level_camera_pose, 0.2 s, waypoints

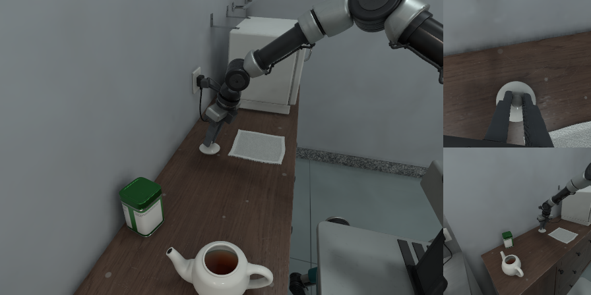R -26 512 809, -29 93 20, 56 0 83, 18. Camera 562, 2 55 83, 100 -3 0
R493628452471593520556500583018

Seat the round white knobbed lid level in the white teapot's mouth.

R495622438469593517548500588008
